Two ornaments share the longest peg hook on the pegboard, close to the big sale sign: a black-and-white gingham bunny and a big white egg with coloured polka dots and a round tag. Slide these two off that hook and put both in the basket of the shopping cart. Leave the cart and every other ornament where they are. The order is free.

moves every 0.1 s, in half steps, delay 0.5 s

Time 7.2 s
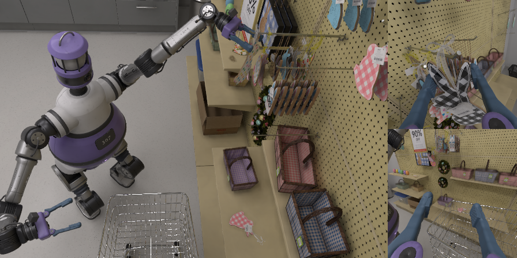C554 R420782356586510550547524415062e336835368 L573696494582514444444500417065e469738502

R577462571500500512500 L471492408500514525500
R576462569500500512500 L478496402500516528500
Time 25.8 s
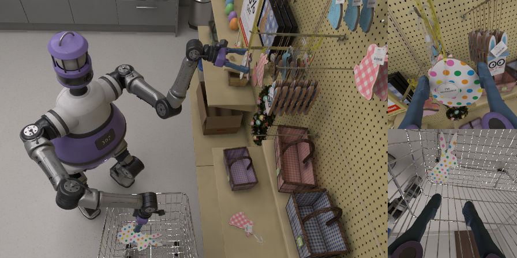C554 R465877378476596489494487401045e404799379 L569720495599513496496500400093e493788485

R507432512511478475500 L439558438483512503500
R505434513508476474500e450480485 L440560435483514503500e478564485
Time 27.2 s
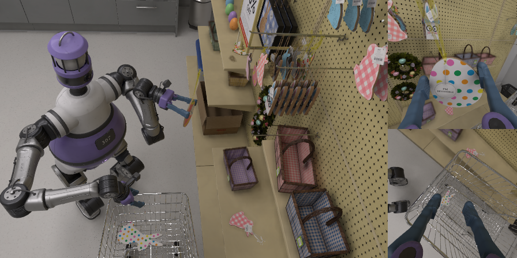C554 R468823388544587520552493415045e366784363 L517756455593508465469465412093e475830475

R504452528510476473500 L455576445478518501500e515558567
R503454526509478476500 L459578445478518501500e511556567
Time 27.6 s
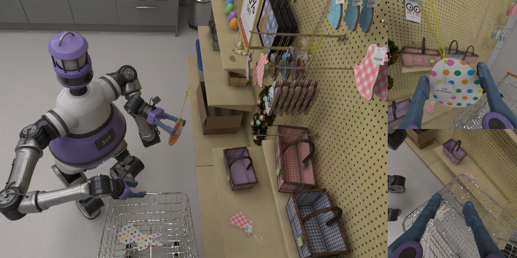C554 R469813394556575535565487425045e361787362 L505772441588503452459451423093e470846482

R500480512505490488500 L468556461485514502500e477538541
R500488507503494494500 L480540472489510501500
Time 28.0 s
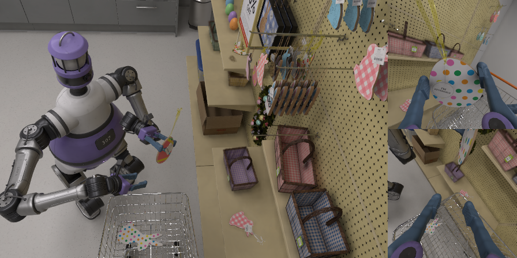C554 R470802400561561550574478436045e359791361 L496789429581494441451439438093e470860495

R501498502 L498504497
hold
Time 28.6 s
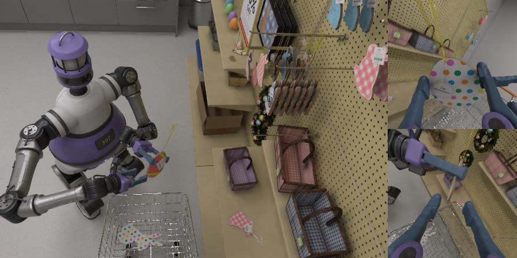C554 R470798402562554557576473441045e360793361 L489801421575488434445432451093e464870505

R534532536502502499500
R537532536
R533528534
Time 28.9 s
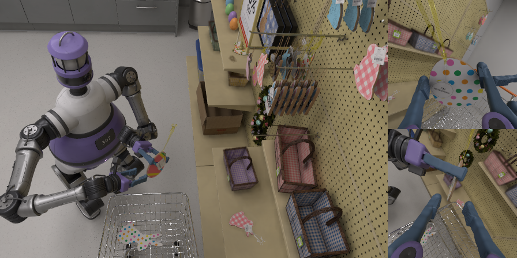C554 R470798402562554557576473441045e360793361 L489801421574488434445432451093e464870505

R526524525
R518516515
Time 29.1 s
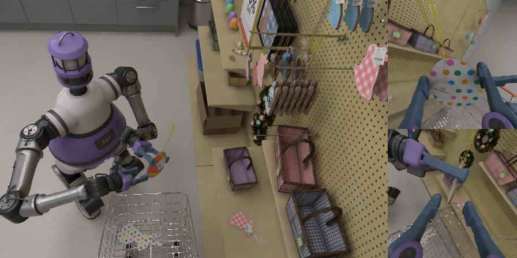C554 R471800405562554557576474441045e361794361 L489801421575488434445432451093e464870505

R508506507
hold
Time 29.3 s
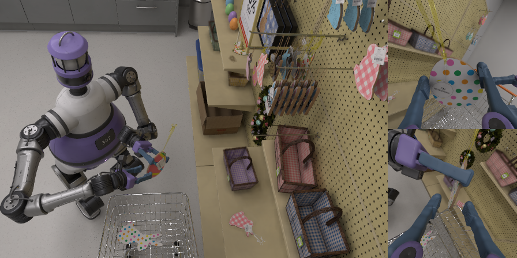C554 R475803409563553557576474440045e365795361 L489801421575488434445432451093e464870505

R500500500
R500500500500500500460
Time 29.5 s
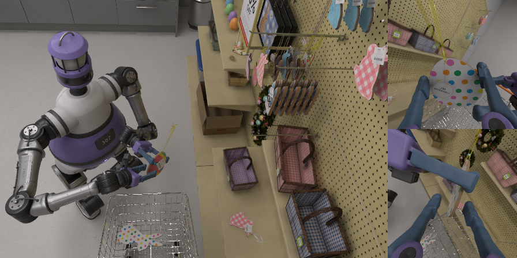C554 R480807414563553557576474440045e370796362 L489801421575488435446432451093e464870505

R500500500500500500460
R500500500500500500460
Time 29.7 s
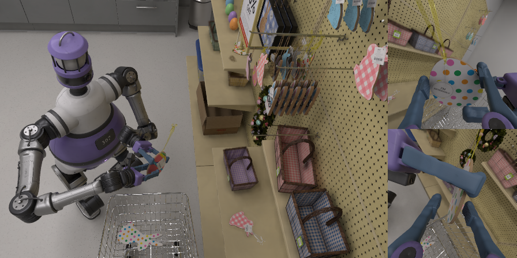C554 R481808415563553557576474440045e371796362 L489801421575488434445432451093e464870505

R500500500500500500460
R500500500500500500476
hold
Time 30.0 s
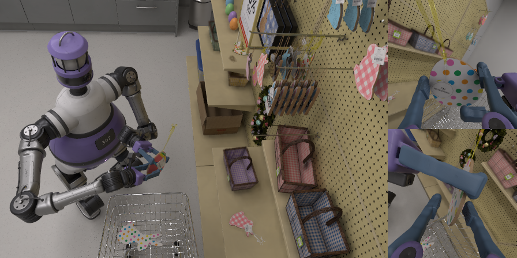C554 R481809415563553557576474440045e371796362 L489801421575488434445432451093e464870505

hold
L506500499500498500490
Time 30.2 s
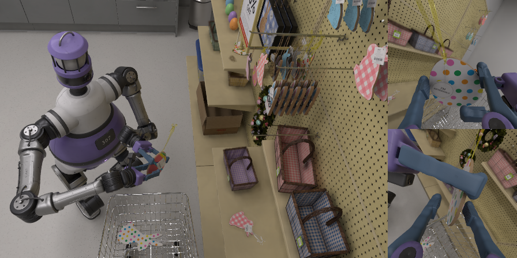C554 R481809415563553557576474440043e371796362 L489801421575488434445432451093e464870505

hold
hold
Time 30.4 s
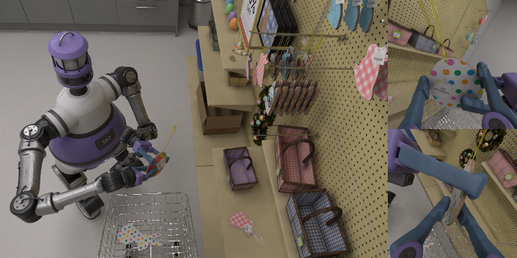C554 R482809415563553556575474440005e371796362 L489801421574488434445432451093e464870505

hold
hold
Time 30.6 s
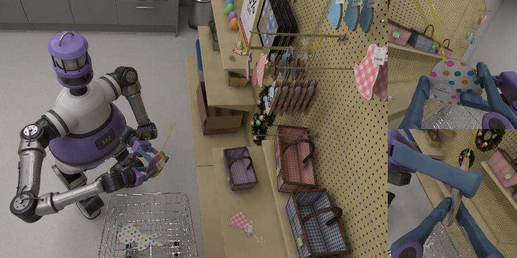C554 R482808415564553556575474439003e371796362 L488801421574487434445432451092e464870505

L500500500500500500500
hold
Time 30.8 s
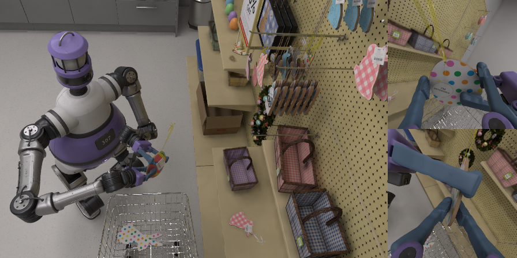C554 R482808415564553556575474439003e371796362 L488801421574487434445432451092e464870505

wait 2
L500500500
hold
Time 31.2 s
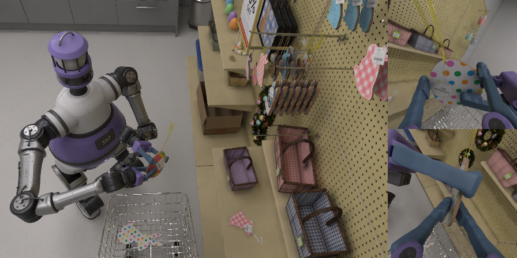C554 R482808415564553556575474439003e371796362 L488801421574487434445432451092e464870505

hold
hold
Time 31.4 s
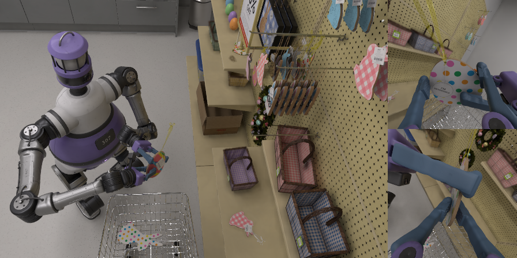C554 R482808415564553556575474440003e371796362 L488801421574487434445432451092e464870505

hold
L502500499500500500510
hold
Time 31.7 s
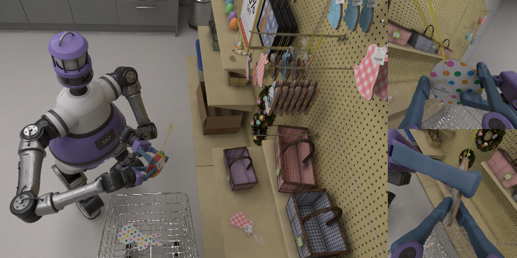C554 R482808415563553556575474440003e371796362 L488801421574487434445432451092e464870505

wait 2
L495500503
L490502510500498500500
L480506521
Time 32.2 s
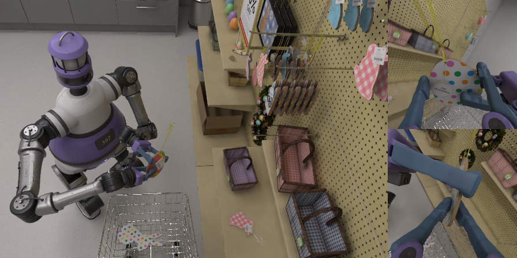C554 R482808415563553557575474440003e371796362 L488801421574487434445432451092e464870506

L467506531e499508514
L461506536e501506513
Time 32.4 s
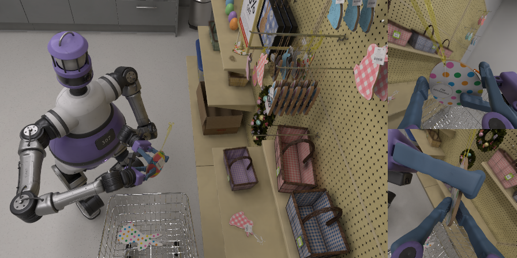C554 R481809415563553557576474440003e371796362 L488801421574487434445432451100e464870505

R502500499499502503500 L463506532e491510512
R502500496499506505500 L469506527e492508509
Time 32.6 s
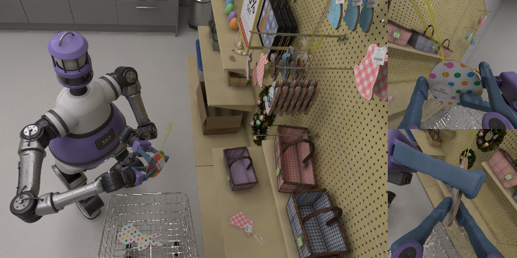C554 R481809415563553557576474440003e371796362 L488801422574487434445432451100e463870505

R505500493500510507500 L479504519e503500505
R507502489500516512500 L488502511e508498502
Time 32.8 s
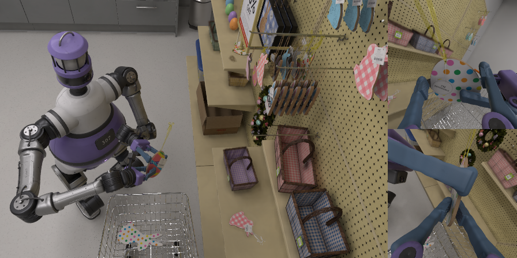C554 R481809415563553557576474440003e371796362 L485802424575487435445432451100e462871506

R512502484500524516500 L496500505e504498500
R513504483498528520500 Le502498499
